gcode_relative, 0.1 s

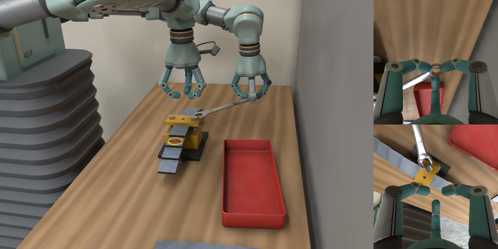R 484 56 1012, 1 0 -100, 1 -100 0, 27, tips 0 -21 133, 18 11 132, -18 11 132. L 655 220 942, 7 5 -100, 79 60 9, 23, tips 0 21 132, 16 -9 130, -16 -10 130. Base. Camera 698 -824 1368, -21 87 -44, 98 21 -4

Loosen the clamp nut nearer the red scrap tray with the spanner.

T1 G91 G1 X0.0 Y0.0 Z0.0 A0.0 B0.0 C0.0 S26.9
T2 G91 G1 X-1.6 Y1.2 Z0.0 A0.0 B0.0 C0.8 S8.1
